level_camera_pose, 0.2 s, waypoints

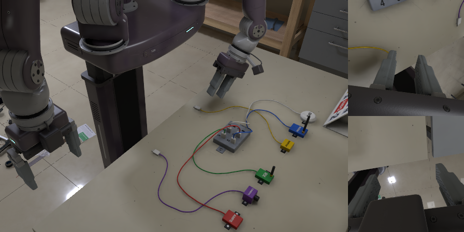R -238 490 405, 0 100 0, -63 0 -78, 94. L 136 612 802, -42 87 -25, -79 -49 -38, 33. Base. Camera 717, 0 66 75, 100 0 0
R440623351500600500437500422094 L534653451458587475421451462033 B500500500

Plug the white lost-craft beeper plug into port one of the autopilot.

L530657454467594490425468443033
